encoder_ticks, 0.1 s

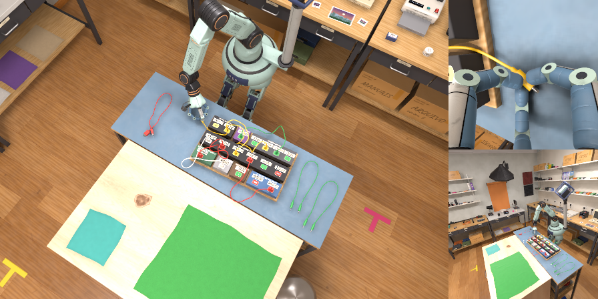R joints 19 24 129 80 36 33, 412 -8 9, 33 46 -83, -49 -67 -56, 8, tips 0 -9 131, 13 5 133, -13 5 134. Torso joints 255. Base. Camera 1081 503 1626, -34 -18 -92, -52 85 2
2262,2326,3512,2962,2456,2427,8,0,-9,131,13,5,133,-13,5,134,255,0,0,2048

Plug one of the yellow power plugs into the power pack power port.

2263,2315,3513,2949,2458,2443,0,0,-8,131,2,2,128,-2,3,128,255,0,0,2048
